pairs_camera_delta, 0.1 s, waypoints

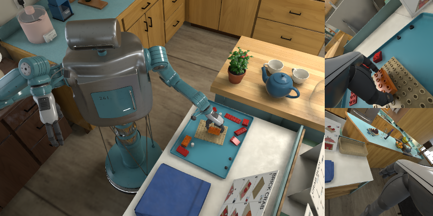R -352 70 942, 6 62 78, 20 76 -62, 96, tips 15 -12 123, 21 106 124, 4 106 125. L 289 118 1509, 6 62 78, -92 -26 28, 39, tips 15 -9 124, 15 -82 125, 6 -45 63. Base. Camera 2130, -6 -62 -78

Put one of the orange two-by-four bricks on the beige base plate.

R: position x=+0 y=-1 z=-1 | L: position x=+0 y=+3 z=+7 grip=-15 thumb thumb_x=+1 thumb_y=-17 thumb_z=-2 index index_x=+2 index_y=+17 index_z=-2 middle middle_x=+0 middle_y=+0 middle_z=+0 | base forward=+0 left=+0 turn_left=+0.0
